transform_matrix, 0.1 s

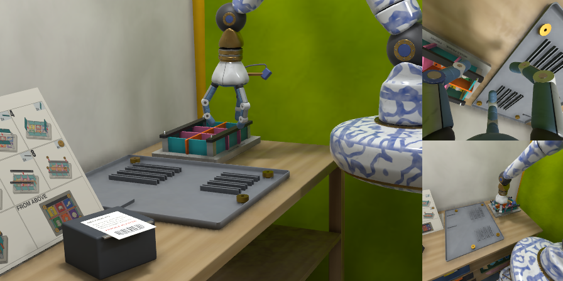R 487 51 921, 4 1 -100, -2 100 1, 77, tips 0 -52 146, 37 21 147, -38 22 147. Base. Camera -255 1605 1286, 44 -87 -24, -89 -45 -4
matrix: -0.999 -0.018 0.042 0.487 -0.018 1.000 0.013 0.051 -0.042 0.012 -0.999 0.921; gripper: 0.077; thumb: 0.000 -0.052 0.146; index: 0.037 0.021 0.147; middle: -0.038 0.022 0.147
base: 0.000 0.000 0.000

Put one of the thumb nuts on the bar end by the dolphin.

matrix: -0.881 -0.472 0.007 0.435 -0.472 0.881 0.016 0.080 -0.013 0.011 -1.000 0.921; gripper: 0.057; thumb: 0.000 -0.043 0.146; index: 0.027 0.015 0.147; middle: -0.027 0.016 0.147
